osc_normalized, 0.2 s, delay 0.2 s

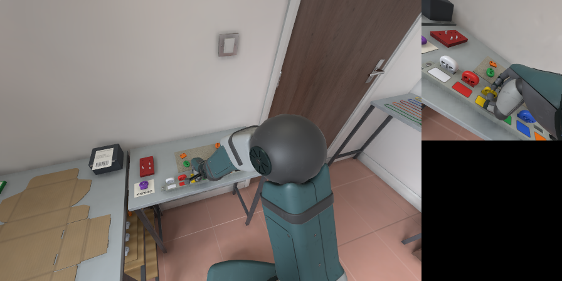R 468 312 19, 0 18 -98, 92 39 7, 0, tips 18 36 106, 19 53 108, 7 45 63. Base. Head 7 44. Camera 21 183 683, 71 9 -69, 12 -99 0

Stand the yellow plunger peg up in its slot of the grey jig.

[-0.002, -0.002, -0.002, 0.000, 0.000, 0.000, 0.99, 0.003, -0.007, 0.007, 0.000, 0.000, 0.000, 0.000, 0.000, 0.000, 0.000, 0.000, 0.000, 0.000, 0.000]
